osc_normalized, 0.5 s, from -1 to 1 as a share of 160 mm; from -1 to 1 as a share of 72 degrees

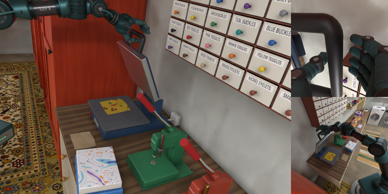R 666 532 494, 62 64 -45, 32 32 89, 36, tips 0 -28 144, 35 25 147, 12 25 147, -12 26 147, -35 25 147. Camera 1000 -529 734, -22 86 -46, 94 30 12

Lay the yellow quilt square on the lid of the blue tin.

[-0.309, -0.309, 0.119, 0.023, 0.053, -0.036, 0.43, 0.000, 0.000, 0.000, 0.000, 0.000, 0.000, 0.000, 0.000, 0.000, 0.000, 0.000, 0.000, 0.000, 0.000, 0.000]
